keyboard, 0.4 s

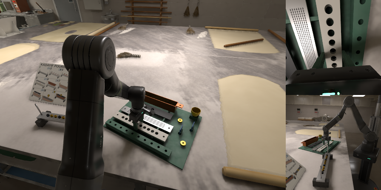R -25 642 552, 0 100 0, -52 0 -85, 52. Base. Camera 677, 0 61 79, 100 0 0

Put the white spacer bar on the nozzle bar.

> a25 r61 w1 q2 x10
